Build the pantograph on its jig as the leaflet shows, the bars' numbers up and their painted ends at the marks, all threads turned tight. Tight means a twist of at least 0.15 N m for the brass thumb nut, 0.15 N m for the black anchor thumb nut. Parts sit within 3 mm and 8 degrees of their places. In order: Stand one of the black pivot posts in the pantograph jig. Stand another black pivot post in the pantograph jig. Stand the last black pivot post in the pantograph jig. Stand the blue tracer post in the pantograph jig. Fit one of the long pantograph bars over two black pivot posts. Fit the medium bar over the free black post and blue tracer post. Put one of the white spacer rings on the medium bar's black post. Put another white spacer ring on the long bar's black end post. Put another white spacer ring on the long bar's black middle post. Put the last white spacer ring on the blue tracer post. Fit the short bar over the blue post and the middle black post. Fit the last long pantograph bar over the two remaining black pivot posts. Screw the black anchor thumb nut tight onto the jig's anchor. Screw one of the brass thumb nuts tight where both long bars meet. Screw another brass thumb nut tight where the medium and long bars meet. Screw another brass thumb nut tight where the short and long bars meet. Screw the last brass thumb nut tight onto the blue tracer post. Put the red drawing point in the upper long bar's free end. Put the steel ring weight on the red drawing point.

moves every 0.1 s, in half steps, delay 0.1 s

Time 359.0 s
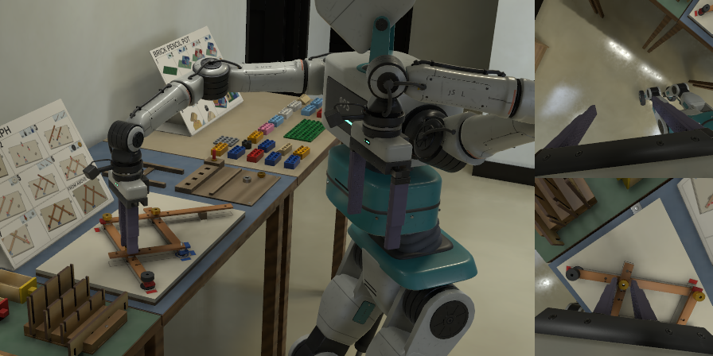C523 R427725670500600500444500583032e467642731 L548660573500600500464500593128e622604573

R500500502500388500500
R500500500500386500500
R500500500500388500500
R500500500500388500500e500502498
R500500500500386502500
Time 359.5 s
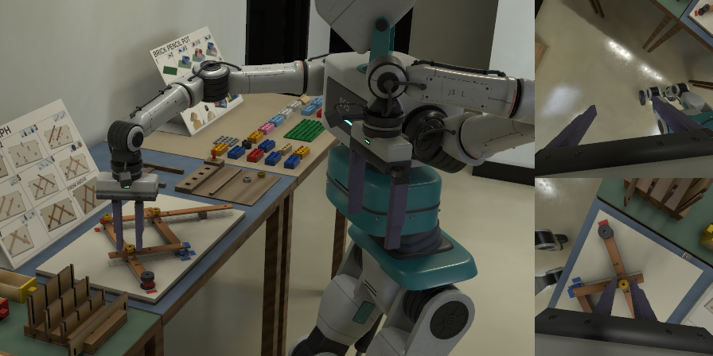C523 R427725670501600500400500491032e467643732 L548660573500600500464500593128e622604573

R500500500500386502500e500496502
R500500500500388500500 Le499502496
R500500500500388500500
R500502500500388500500
R498498500500388500500e500498500
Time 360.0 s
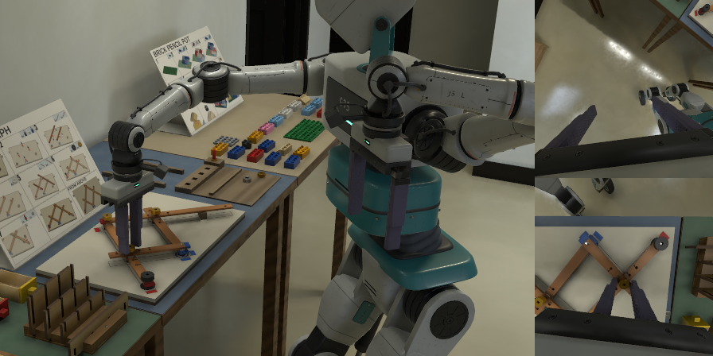C523 R427725670500600500460500408032e467644732 L548660573500600500464500593128e622604573

R500500500500386500500
R500500498500386500500
R500500500500394500468e500498502
R500500500500422500500
R500500500500454500500
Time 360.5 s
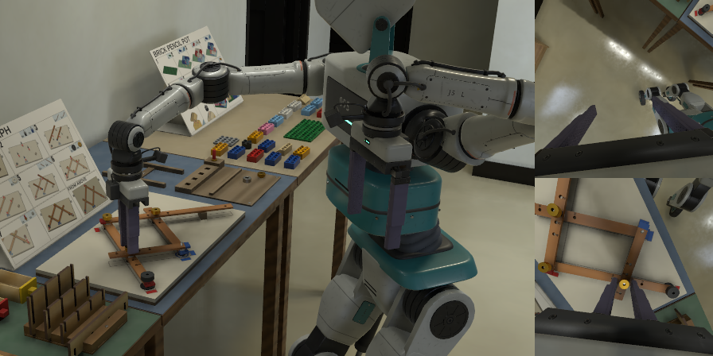C523 R427724670500600500557500418032e467644732 L548659573500600500464500593128e622604573

R500500500500478500500
R500500500
hold
hold
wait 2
R500500500500548500500
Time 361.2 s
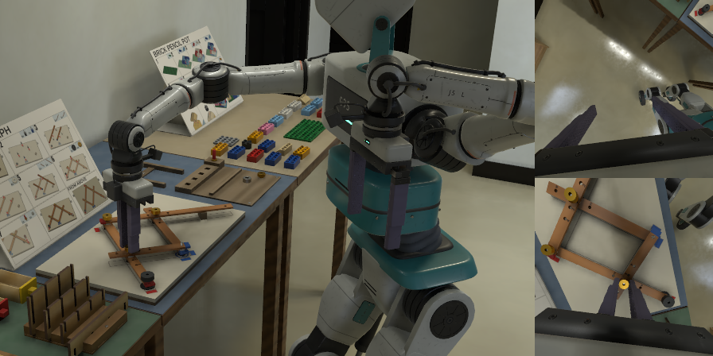C523 R427725670500600500568500427022e467644732 L548660573500600500464500593128e622604573

R500500500500596500500
R500500500500612500500e500498498
R500500500500612500500
R500500500500612500500e500496498
R500500500500612500500
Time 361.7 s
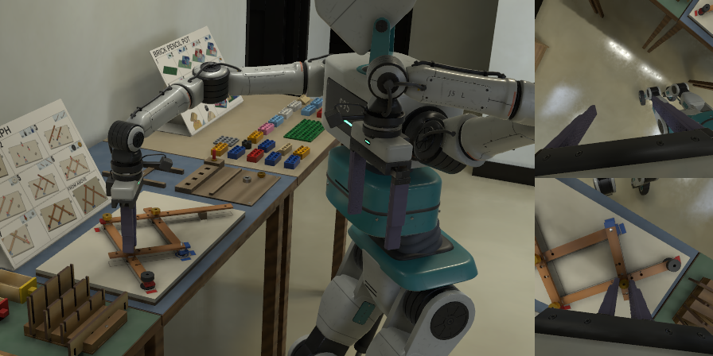C523 R427725670500600500487500401022e467644732 L548660573500600500464500593128e622605573

R500500500500612500500e500496498
R498500499500614500500
R498500499500614502500
R498500499500614502500e500490500
R498500500499612502500
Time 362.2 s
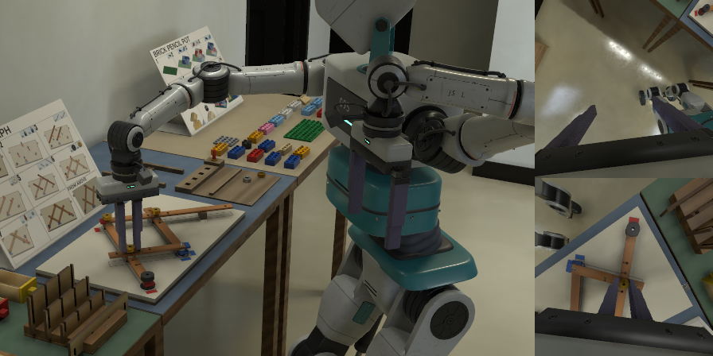C523 R427725670500600501407501464022e467644731 L548660573500600500464500593128e622605573

R498500500499612502500
R498500500500614500500
R498500500500614500500e499492496
R498500500500612500500
R498500500500612502500
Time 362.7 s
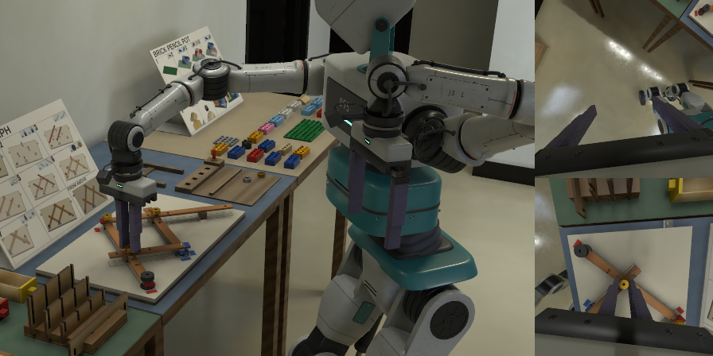C523 R427725670500600500423500564022e467642731 L548659573500600500464500593128e622604573

R498500500500614502500
R498500500500614500500e500494498
R498500500500614500500
R498500500500612500500e501492496 Le500500502
R498500500500612500500
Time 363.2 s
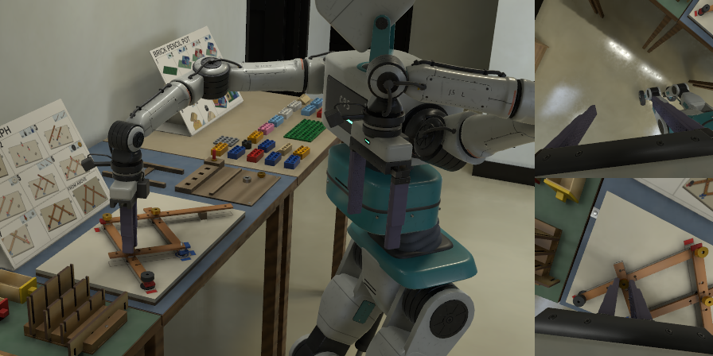C523 R427725670500600500519500598022e467641731 L548660573500600500464500593128e622604572

R498500500500614500500
R498500500500614502500e501492498 Le500500500
R498500500500612502500
R498500500500612500500
R498500500500608500510e501490496
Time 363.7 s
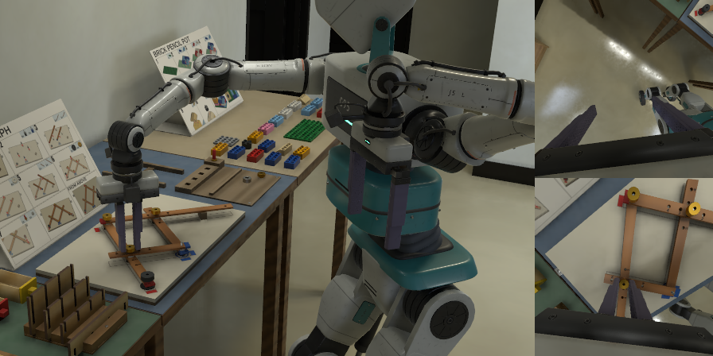C523 R427725670500600500595500531022e468640730 L548660573500600500464500593128e622604573

R498500500500580502500
R500500500500546502500
R498500500500520502500
R500502500500506500500
hold
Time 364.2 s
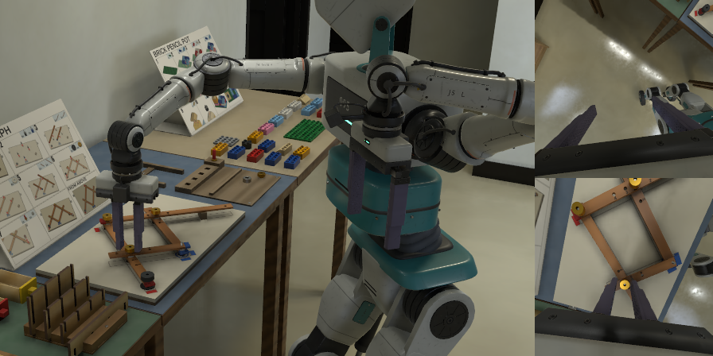C523 R426725670500600500598500479032e468638730 L548660573500600500464500593128e622604573

R502500500
hold
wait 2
R500500500500452500500
R500500500500404500500
R500502500500386500500e501504504
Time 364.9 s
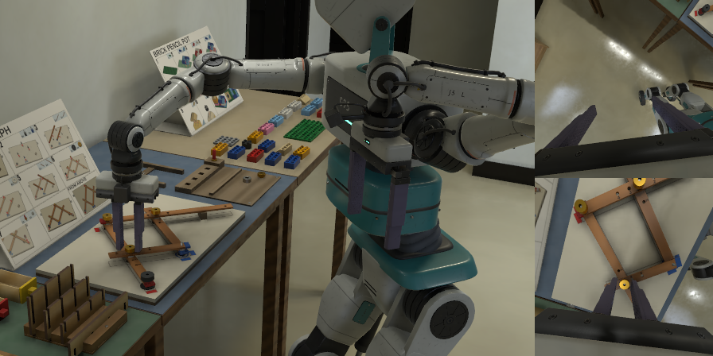C523 R427725670500600500600500493032e468639730 L548660573500600500464500593128e622604573

R500500500500384500500
R500498500500384500500
R500500500500386500500e500502502
R500500500500386500500
R502500500500384500500
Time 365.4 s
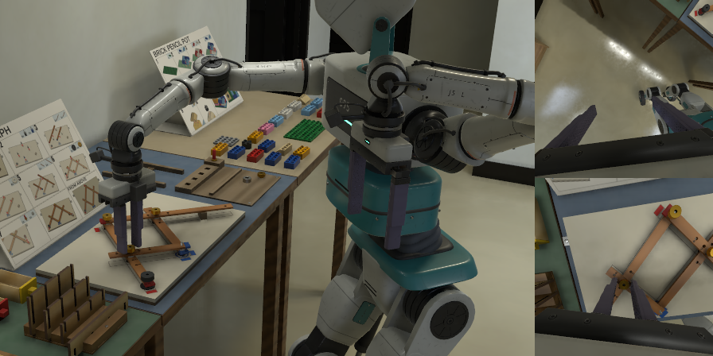C523 R427725670500600500553500585032e467640731 L548660573500600500464500593128e622604573

R500500500500384500500
R500500500502386500500e500502498
R500500500502386500500
R500500500500384500500
R500502500500384500500e499500502
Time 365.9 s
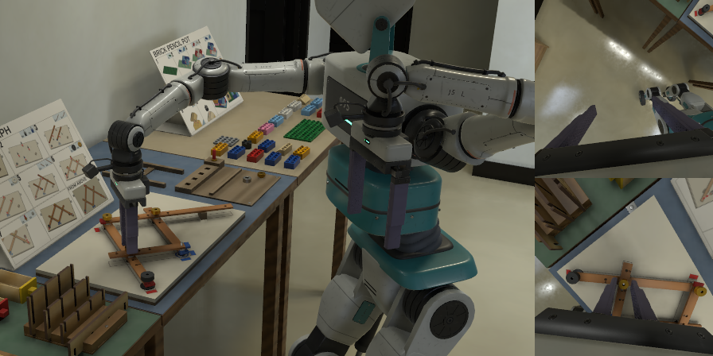C523 R427725670500600500440500580032e467642731 L548660573500600500464500593128e622604573

R498500500500386500500
R500498500500386500500
R500500500500384500500
R500502500500384500500e500502498
R500500500500386500500
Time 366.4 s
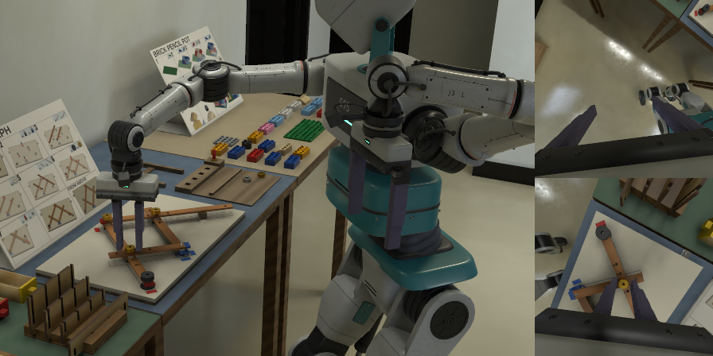C523 R427725670500600500401500484032e467643731 L548660573500600500464500593128e622604573

R500498500500386500500
R500500500500386500500e500502500
R498500500498384500500
R500498500498390500468
R500500500500420500500e500500498
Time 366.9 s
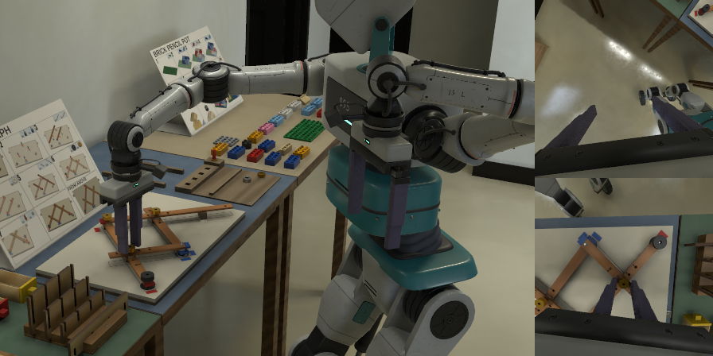C523 R427724670500600500458500409032e467644732 L548659573500600500464500593128e622604573

R500500500500454500500
R500500500500478502500
hold
R500500500500500500500
hold
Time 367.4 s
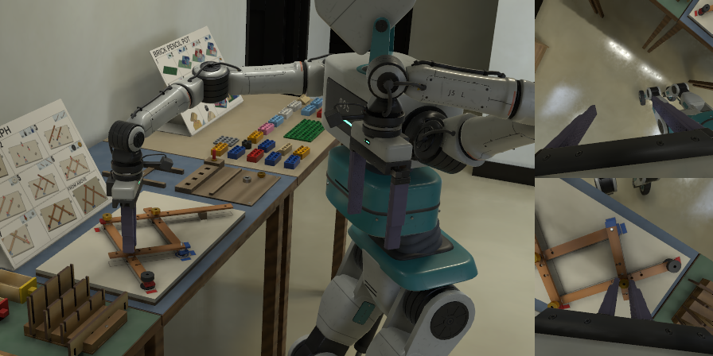C523 R427725670500600500499500400022e467644732 L548660573500600500464500593128e622604573

hold
hold
R500500500500548500500
R500500500500594500500e499498496
R500500500500610500500
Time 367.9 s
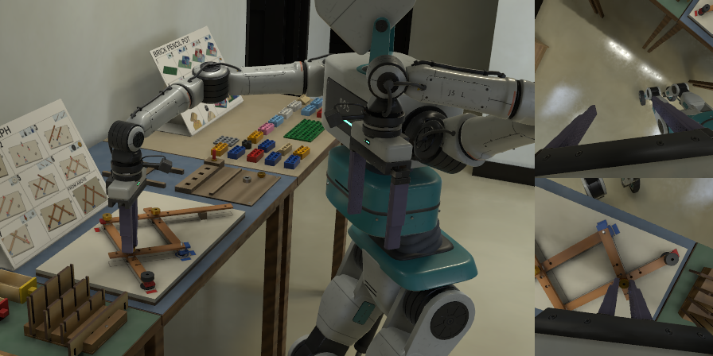C523 R427725670500600500474500403022e467644732 L548660573500600500464500593128e622604573

R500500500500612500500e500494498
R500500500500612500500
R498500499500612500500
R498500499500612500500e500494498
R498500499500612502500
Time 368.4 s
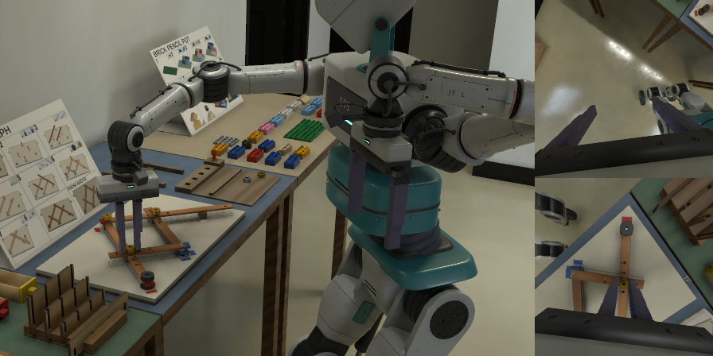C523 R427725670501600500401501485022e467643731 L548660573500600500464500593128e622604573

R498500500500614502500
R498500500500614500500e500494500
R498500500500612500500
R498500500500612502500
R498500500500612502500e498496500
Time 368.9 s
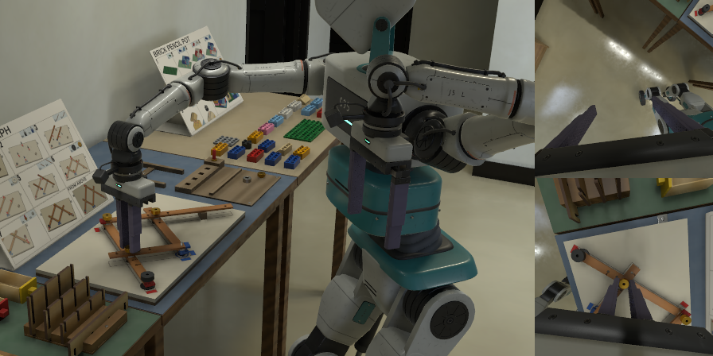C523 R427725670500600500431500572022e467642731 L548660573500600500464500593128e622604573

R496500501500612500500
R496500501500612500500e500494498
R496500501500614502500
R496500501500614502500e501490498 Le500502500
R496500501500612500500
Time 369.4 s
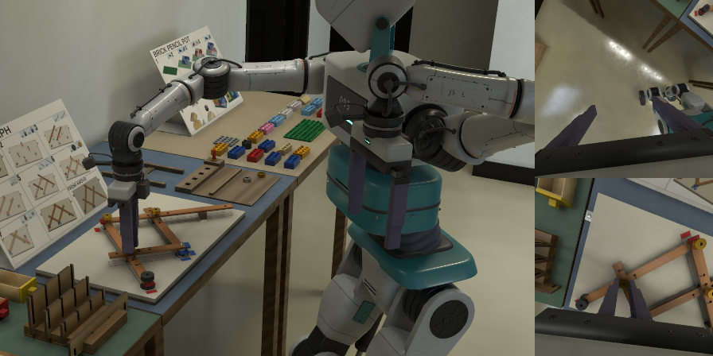C523 R427725670500600500529500596022e467641731 L548660573500600500464500593128e622604573

R496500501500612500500
R500500500500614500500e502490500
R501500498500614500500
R500500498500606500500
R498500499500566500500
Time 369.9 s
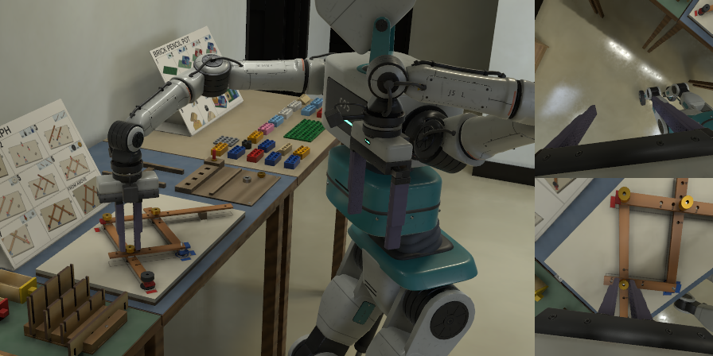C523 R427725670500600500597500522023e468639730 L548660573500600500464500593128e622604573

R498500500500524502500
hold
hold
R498500500500500500514
hold
hold
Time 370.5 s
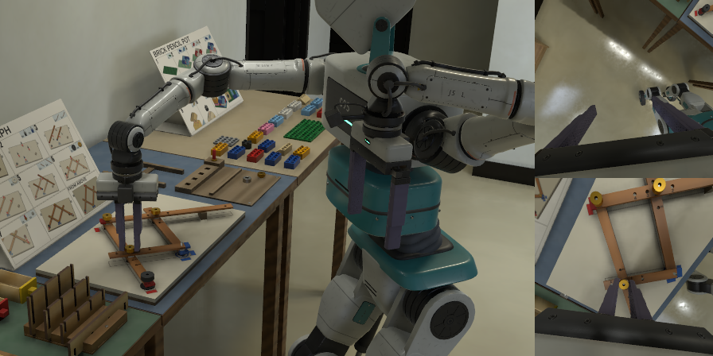C523 R427725670500600500600500502022e468639730 L548660573500600500464500593128e622604573

hold
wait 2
R502500500500500500464
hold
R500500500
hold
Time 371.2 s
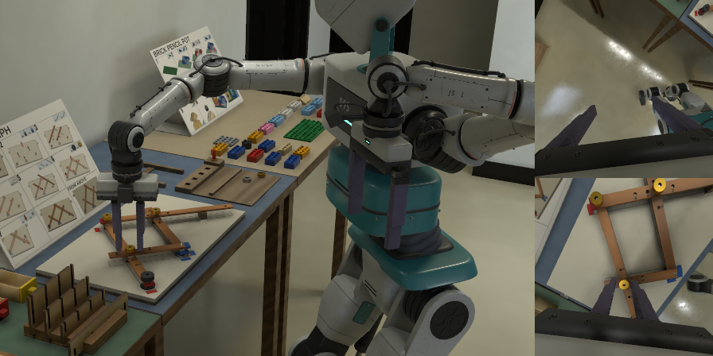C523 R427725670500600500600500502036e468639730 L548660573500600500464500593128e622604573

hold
hold
hold
hold
R498502500500528500500
R498502500500552500500
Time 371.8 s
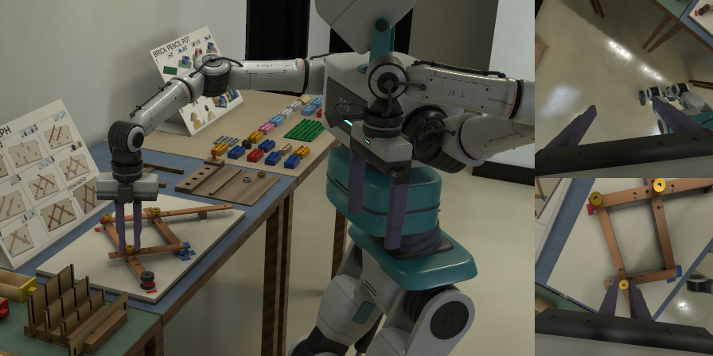C523 R427725670500600500600500500022e468639730 L548660573500600500464500593128e622604573

R498500499498540500500e500492500
R498500499499516502500
R498500500500504502500
hold
R498500500500500500514
hold
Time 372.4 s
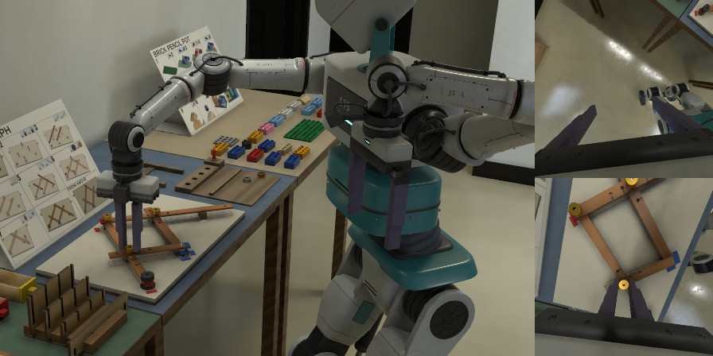C523 R427725670500600500597500477022e468638730 L548660573500600500464500593128e622604573

hold
hold
hold
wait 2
R500488500
R500474500
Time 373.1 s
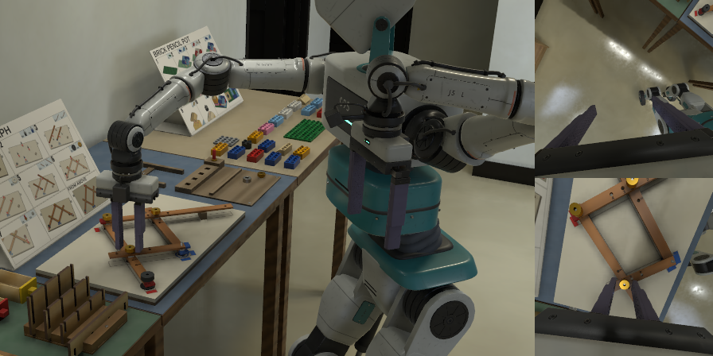C523 R427725670500600500597500477036e468638730 L548660573500600500464500593128e622604573

R503458505500496500500
R510452516500490500500
R519464536500478500500
R531484558500466500500
R543496582500452500500e501478597
